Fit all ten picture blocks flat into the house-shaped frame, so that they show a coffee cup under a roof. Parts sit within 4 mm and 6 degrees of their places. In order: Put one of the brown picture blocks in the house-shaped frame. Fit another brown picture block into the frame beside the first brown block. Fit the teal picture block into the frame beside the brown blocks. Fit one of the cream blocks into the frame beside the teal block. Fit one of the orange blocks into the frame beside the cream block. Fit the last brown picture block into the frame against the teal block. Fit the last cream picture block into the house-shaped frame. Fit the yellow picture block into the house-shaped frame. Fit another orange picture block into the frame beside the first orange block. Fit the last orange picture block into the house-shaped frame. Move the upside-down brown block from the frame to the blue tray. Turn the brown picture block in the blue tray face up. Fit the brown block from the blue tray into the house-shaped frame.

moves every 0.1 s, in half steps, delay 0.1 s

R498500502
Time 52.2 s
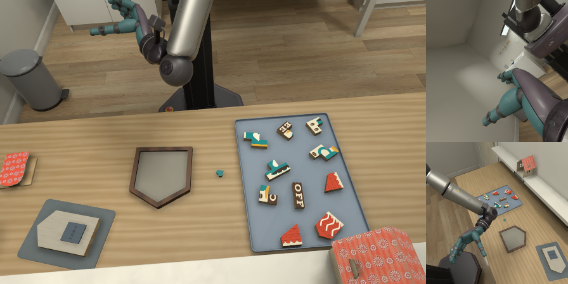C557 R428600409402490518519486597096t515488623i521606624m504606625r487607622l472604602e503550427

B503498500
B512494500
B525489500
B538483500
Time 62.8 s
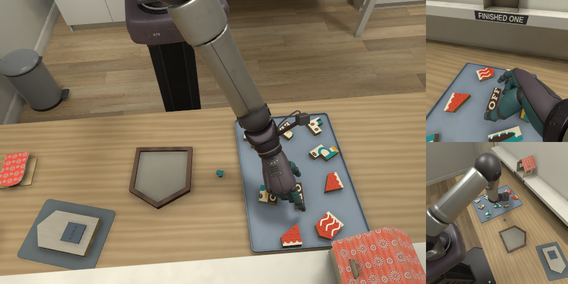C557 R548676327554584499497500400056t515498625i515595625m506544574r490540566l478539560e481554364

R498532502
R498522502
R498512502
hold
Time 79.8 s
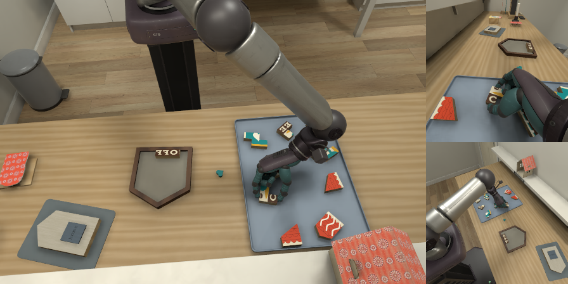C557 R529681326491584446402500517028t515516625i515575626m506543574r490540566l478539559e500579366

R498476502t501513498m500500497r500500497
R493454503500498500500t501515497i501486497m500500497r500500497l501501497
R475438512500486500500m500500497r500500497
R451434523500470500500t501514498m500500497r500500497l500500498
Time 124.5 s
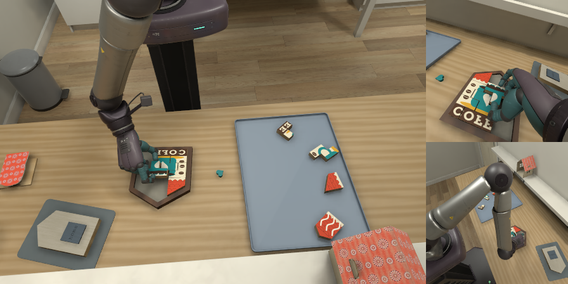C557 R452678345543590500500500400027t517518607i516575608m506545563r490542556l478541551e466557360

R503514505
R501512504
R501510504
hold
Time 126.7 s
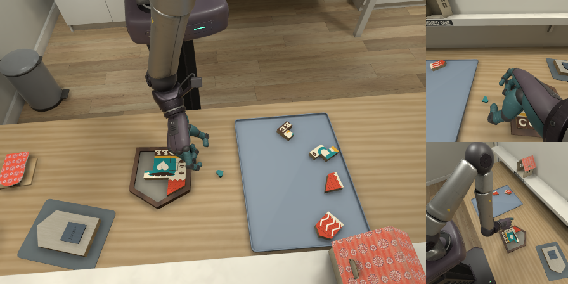C557 R490668349558580484473499404032t515515608i516579609m506544574r490540566l479539559e487546370

R685498531500548498500
R685498531500548500500
R687500532502548500500
R688498530507548505500
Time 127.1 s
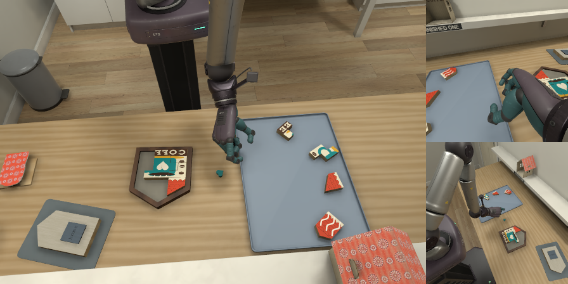C557 R519668352553579469451499413032t515515608i516579609m506544574r490540566l479539560e507543384

R690498530512550512500e570510572
R692502529521548518500
R688508530528546522500
R672520529529540520500
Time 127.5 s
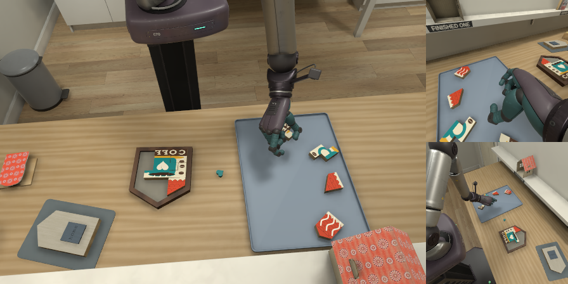C557 R548668355540582459431498428032t515515608i516579609m506544574r490540566l479539560e520544397

R648530524524530515500
R608544519517520509500
R569552511
R533542506
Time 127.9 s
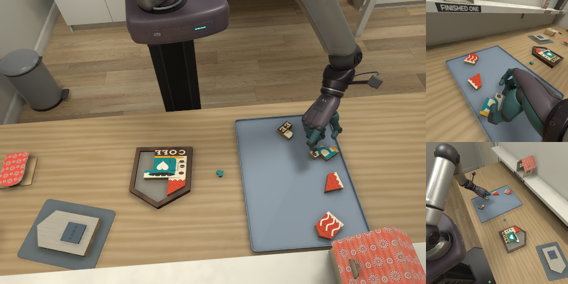C557 R572672359525590464419500442032t515515608i516579609m506544574r490540566l479539560e527557397

hold
hold
hold
hold
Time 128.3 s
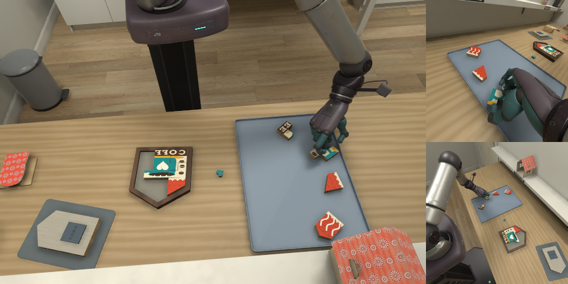C557 R576678359524591466417500444032t515515608i516579609m506544574r490540566l479539560e530564398

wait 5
R496512499
R496528499
R496536499
R498532500
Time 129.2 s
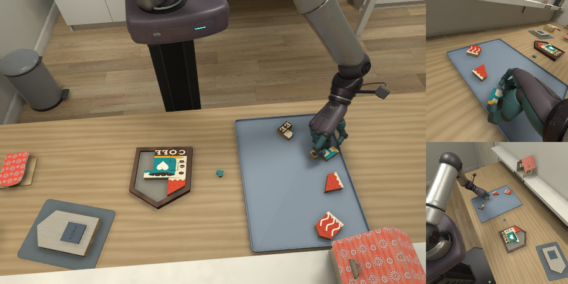C557 R576680359524591466417500443032t515515608i516579609m506544574r490540566l479539560e530565398

hold
hold
hold
hold
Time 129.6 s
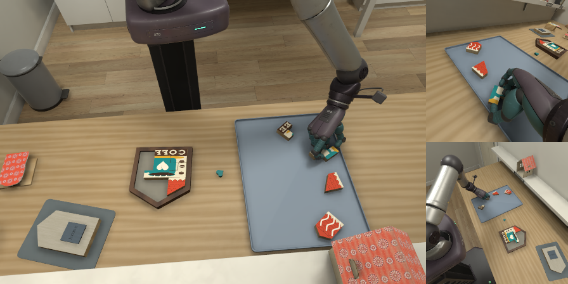C557 R576683359524591465418500443032t515515608i516579609m506544574r490540566l479539560e531568397

Rt501504499i501495499
Rt501505498
hold
Rt501505499i501495499
Rt500501500i500498499r500500499
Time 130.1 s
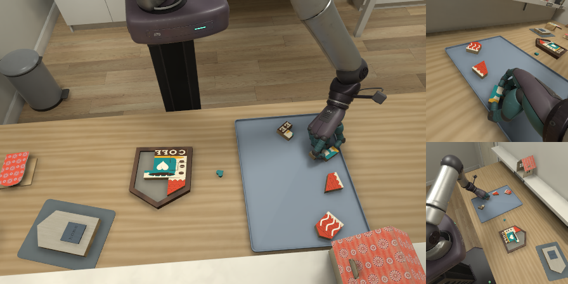C557 R576683359524591465418500443026t516518607i516575608m506544574r490540566l479539560e531569397

Rt500504499i501495498m500500498r500500498l500500498
Rt500507498i501492497m500500497r500500497l501500497
R498494502m500500497r500500497
R498474502t500508498m500500497r500500497l501501497
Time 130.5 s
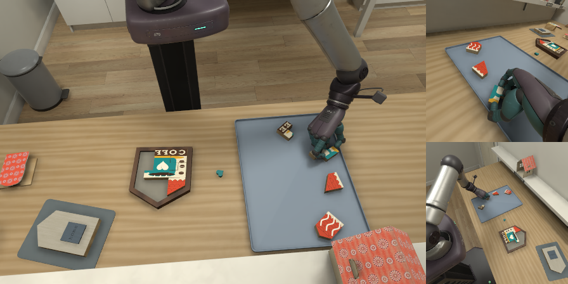C557 R576683359524591465418500443026t517518607i517575608m506544571r491540564l479539558e531569397

R492448500498498500500m500500497r500500497
R465428499498496500500m500500497r500500497l500500498
R431420499500492500500m500500497r500500497l500500498
R387430495500482500500e445384491
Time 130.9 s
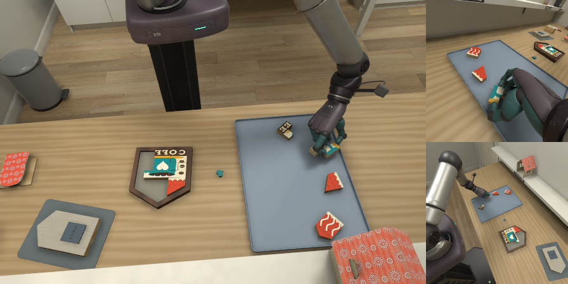C557 R574676359524591465418500442026t517518607i516575608m506544568r491540560l479540555e529563397

R349446491500472500500m500500497r499501497l500501498
R325466491500464500500
R310482490500460500500
R306492491500458502500m500501498r500501499l500501499
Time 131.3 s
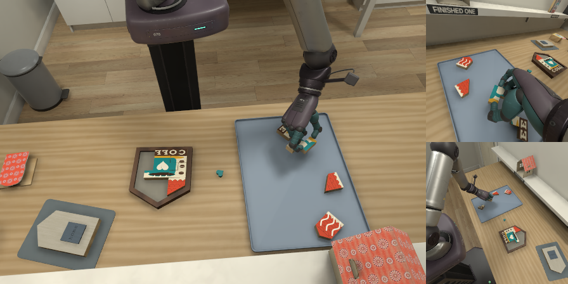C557 R553668357530590469428500431026t517518607i516575608m506544564r490541557l479541552e520545396

R304498493502458502500
R303500495502458502500
R305500495502458502500r500501499l500500499
R307500496502456500500
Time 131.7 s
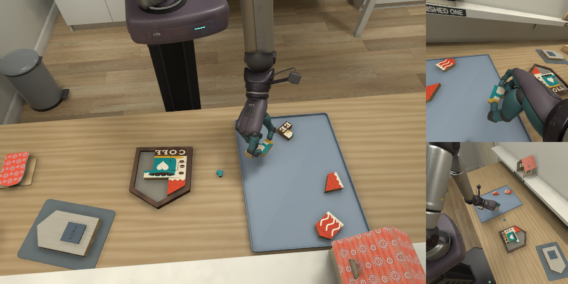C557 R524668355535590475445499417027t517518607i516575608m506545563r490542557l478542551e510536392

R311500496502456500500
R313500497502454498500
R313500497500454498500
R314500495500454498500
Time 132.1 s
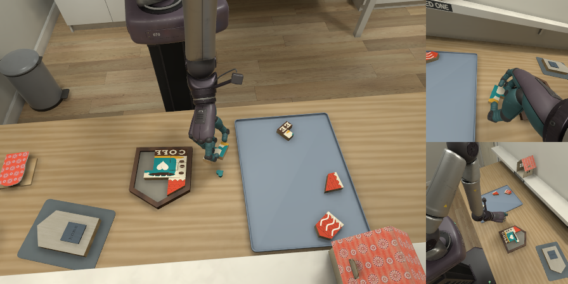C557 R494668353539591484465499406027t517518607i516575608m506545563r490542556l478541551e492536379

R313502497500456498500
R315506497500458498500
R321512496500460498500
R339522500502468500500
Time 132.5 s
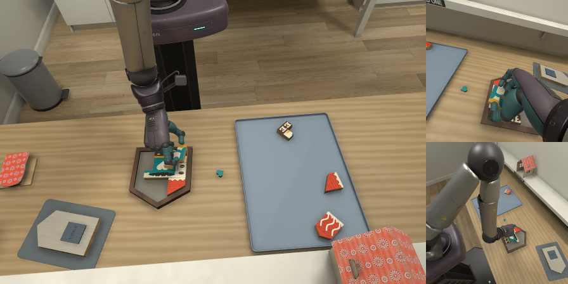C557 R466668352542590493487499401027t517518607i516575608m506545563r490542556l478541551e463538369

R365532501502478500500e397544484
R406542502502486500500
R445544502
R475536501
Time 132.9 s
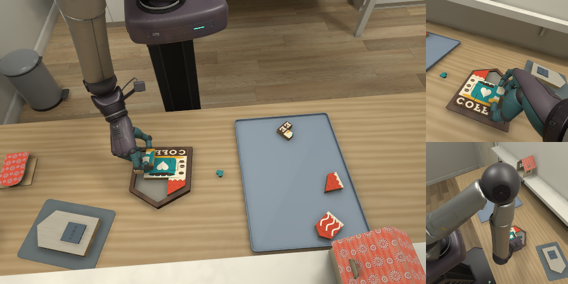C557 R446673352543590499499500400027t517518607i516575608m506545563r490542556l478541551e445544367

hold
hold
hold
R500500502
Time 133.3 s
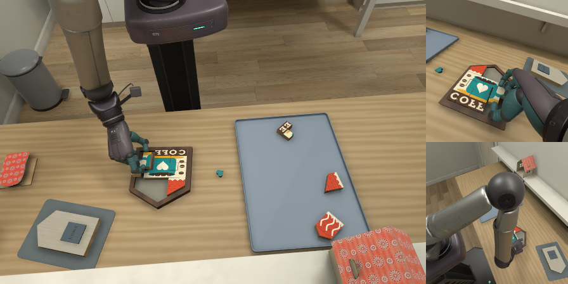C557 R444677352543590500500500400027t517518607i516575608m506545563r490542556l478541551e442549365

hold
hold
hold
hold
R502500502
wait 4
R501500504
R501502504
R501506504
R502510502
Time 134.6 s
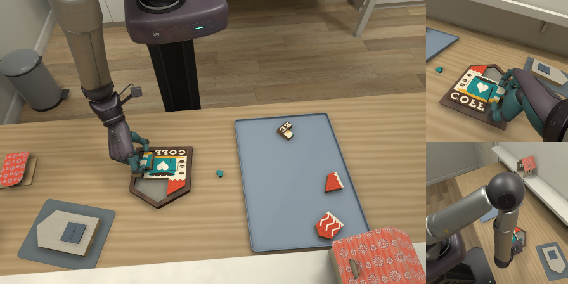C557 R445677352543590500500500400027t517518607i516575608m506545563r490542556l478541551e442549365

R504510501
R507510497
R507510495
R505512497
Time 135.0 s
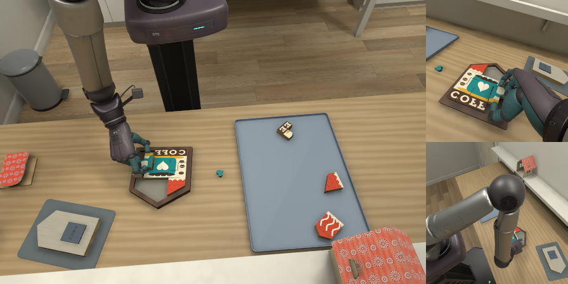C557 R445679352543590500500500400027t517518607i516575608m506545563r490542556l478541551e442551364

R500512500
R498510502
hold
R498502502
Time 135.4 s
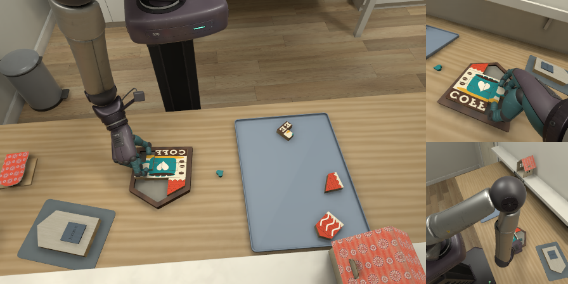C557 R446681351543590500500500400027t517518607i516575608m506545563r490542556l478541551e442552363

hold
hold
Rt500504499i501496499
R500498502t501500500i500499500
R500496502t499498501i500502500
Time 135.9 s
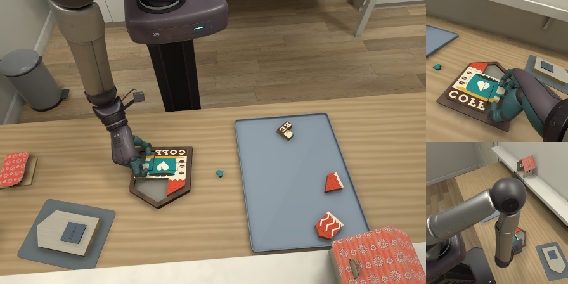C557 R445681351543590500500500400027t517518607i517575608m506545563r490542556l478541551e441553363

R500492502t499496502i499504500
R504474503t499497501i499504501m500500501r500500501l500500501
R511452506m500499505r500500503l500499504
R540436514502504500500t500500499i500501500m500498507r500499504l501497504
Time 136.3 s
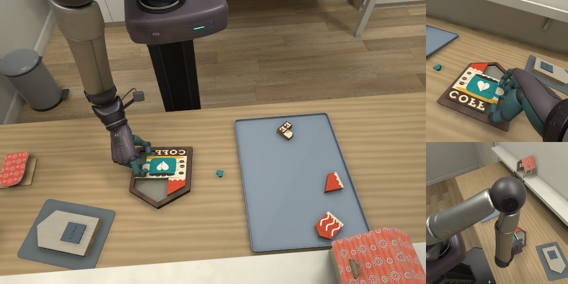C557 R445680352543590500500500400032t516515609i516578608m506545563r490542556l478541551e442552363

R575434525504512499500m500499507r500498507l500499504
R618446535505522493500m500500506r500500504l500500503e583438524
R648460545509532487500r500500503l500500503e599460517
R667476552506540489500r500500502e624480510
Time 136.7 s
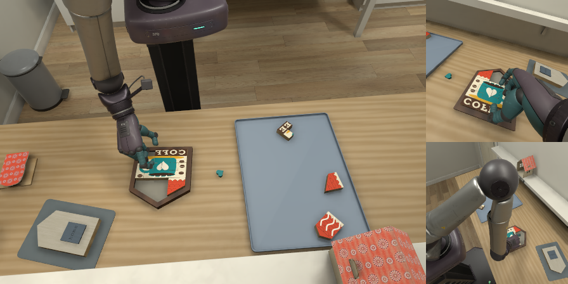C557 R454671354543590499495501400031t516515608i516579608m506543572r490541563l478540556e449541367

R673486556505544493500m500500501l501500502e650494513
R672494559502544500500m500500501r500500502
R668498559501542506500l501500501
R668498561497542507500
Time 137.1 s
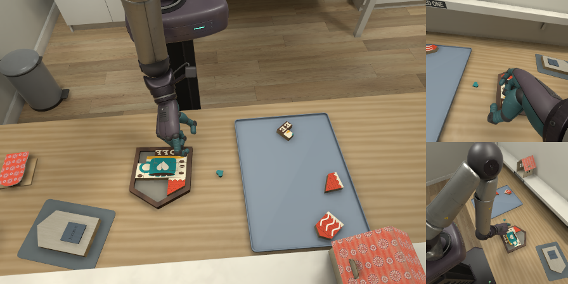C557 R481668361547588492474505404031t516515608i516579608m506543574r490541565l479540559e470539369

R670500561493542505500
R672500561491544502500r500499500
R673502564492544500500
R673504562497546506500
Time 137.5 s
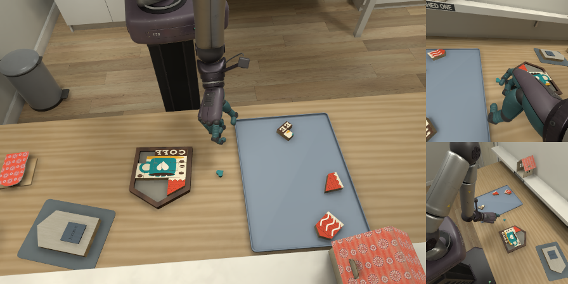C557 R507668368541589479454501411032t516515608i516579608m506543574r490541566l479539559e498540379

R672508561504544509500
R660520557509540508500
R640530553509532504500
R602544540
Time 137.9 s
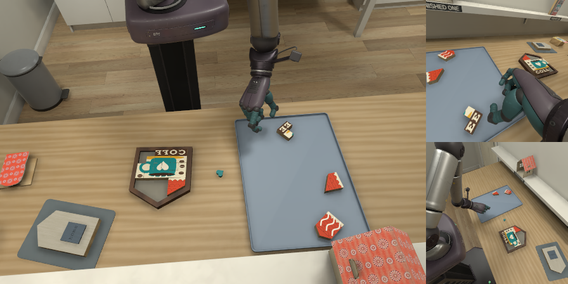C557 R534669376532590470435498424032t516515608i516579608m506543574r490540566l479539559e514543391

R566552525502512498500
R534544513
hold
hold
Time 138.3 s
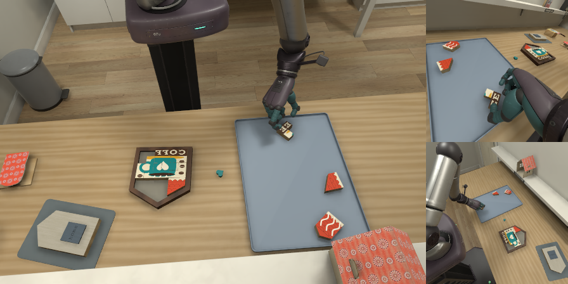C557 R547676381529591469428500431032t516515608i516579608m506543574r490540566l479539559e522552393

hold
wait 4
R496498501
hold
hold
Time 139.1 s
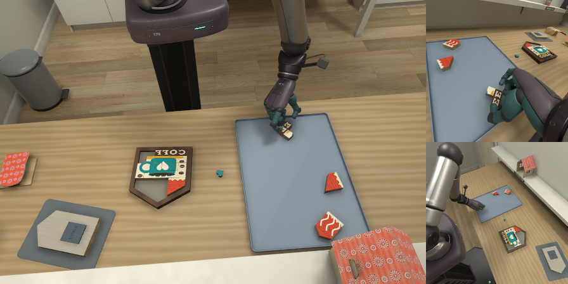C557 R548678381530590469428500431032t516515608i516579608m506543574r490540566l479539559e523553393

hold
R498514500
R498528500
R498536500
R498532502
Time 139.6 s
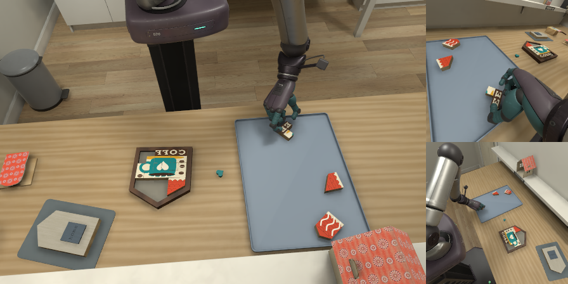C557 R548679381530590469428500431032t516515608i516579608m506543574r490540566l479539559e523555393

hold
hold
hold
hold
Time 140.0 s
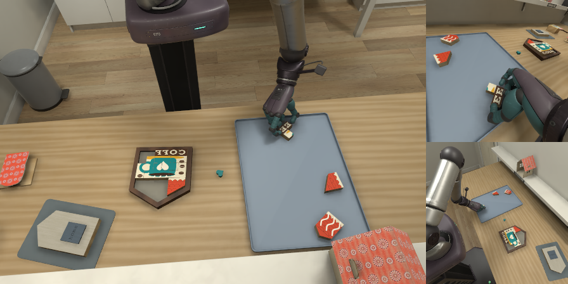C557 R548683381530590469428500431032t516515608i516579608m506543574r490540566l479539559e525558393

R498500502502500502500t500504499i500495500
Rt500505499
hold
Rt501503499i501497499
Rt500502499
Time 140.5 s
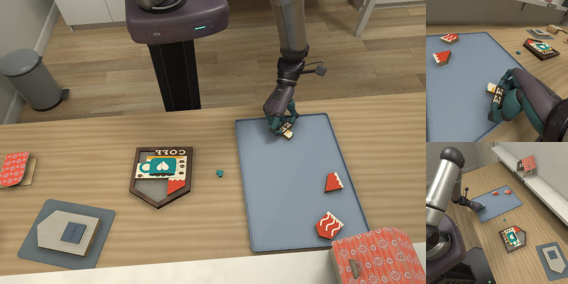C557 R548684381529591470428500431027t516518607i516575608m506543574r490540566l479539559e525559393

R498494500t500504499i501495498m500500497r500501498l500500498
R498474500r500500497
R494450499t500506499i500494498m500500497r500500497l500500497
R474430497498504498500m500500497r500500497
